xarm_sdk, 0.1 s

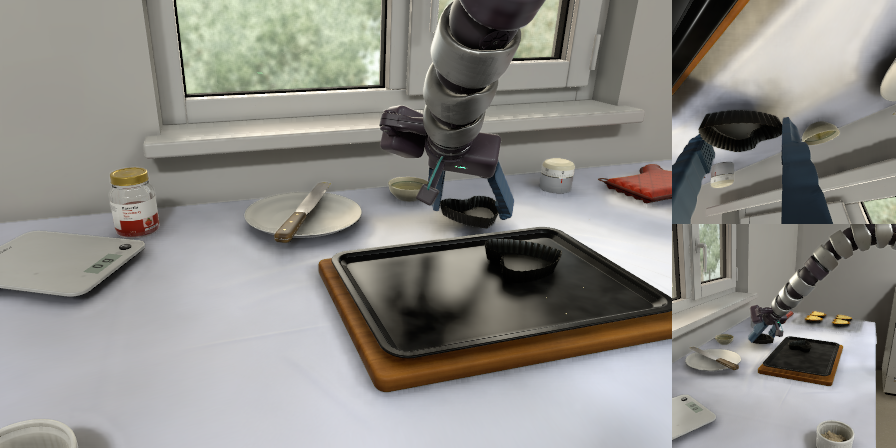R 814 149 44, 67 -3 -74, 15 98 10, 99. Camera -72 229 370, 91 11 -39, 11 -99 -1
arm.set_servo_cartesian([814.3, 148.7, 44.0, 172.6, 41.4, 166.5])
arm.set_gripper_position(729)

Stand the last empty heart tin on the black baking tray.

arm.set_servo_cartesian([791.0, 156.4, 75.3, 173.5, 41.0, 164.6])
arm.set_gripper_position(686)
